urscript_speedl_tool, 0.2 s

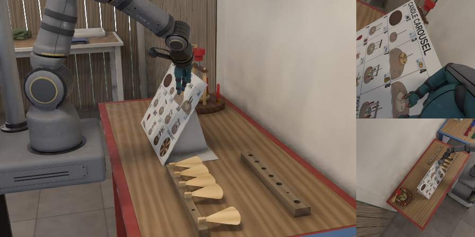R 3 343 1233, -12 99 7, 38 -2 92, 11, tips 12 23 105, 13 55 105, 6 37 62. Base. Camera 594, -1 34 94, 100 2 0

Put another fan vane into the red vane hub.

speedl(in_tool([-0.025, -0.147, 0.124, 0.12, -0.14, -0.72]), a=5)
rq_move(221)
set_thumb([0.000, 0.000, 0.000])
set_index([0.000, 0.000, 0.000])
set_middle([0.000, 0.000, 0.000])
set_base([0.000, 0.000, 0.00])
